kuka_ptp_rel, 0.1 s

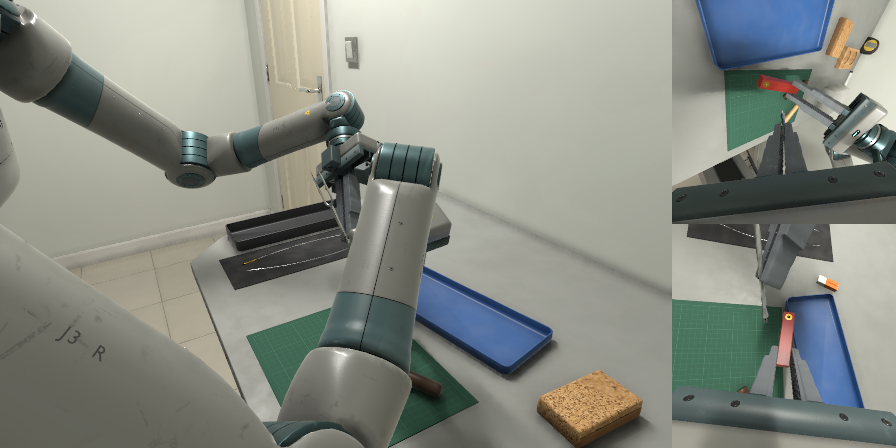R joints 36 14 -44 102 45 -90 144, 589 21 86, 16 42 -89, 99 -4 16, 21. L joints 37 31 -32 93 -86 93 60, 551 109 155, -25 -73 -63, 43 -67 60, 4. Torso joints 807. Camera 320 -512 476, 29 86 -41, 94 -34 -6

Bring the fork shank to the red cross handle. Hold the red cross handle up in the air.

R: PTP_REL {A1 -0.22, A2 -1.75, A3 -1.64, A4 1.69, A5 -7.24, A6 -2.95, A7 5.37}
R: GRIP(0.0)
L: PTP_REL {A1 -1.46, A2 -0.11, A3 2.16, A4 -0.07, A5 0.36, A6 -1.86, A7 5.11}
L: GRIP(0.0)
